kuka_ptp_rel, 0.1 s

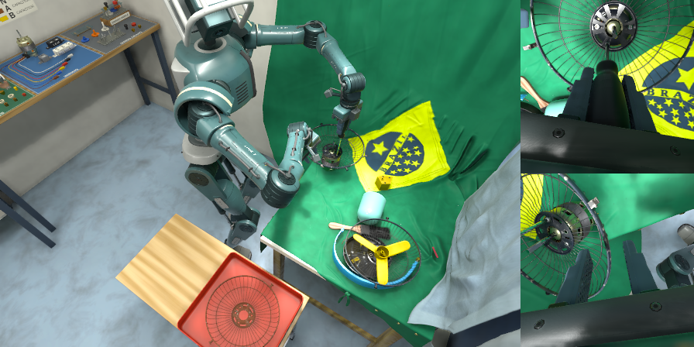R joints 76 40 -103 124 51 -60 -44, 383 -61 896, 28 30 -91, -62 -67 -41, 35. L joints 88 15 -94 80 -91 85 -157, 495 24 975, 0 -1 -100, 68 74 -1, 29. Torso joints 445. Base. Camera 328 -888 1820, -11 61 -78, 99 14 -4

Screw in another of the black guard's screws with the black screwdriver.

R: PTP_REL {A1 0.00, A2 0.01, A3 0.00, A4 0.08, A5 -0.06, A6 -0.05, A7 0.07}
L: PTP_REL {A1 0.22, A2 -0.01, A3 0.18, A4 0.09, A5 0.13, A6 0.41, A7 8.65}
L: GRIP(0.0)
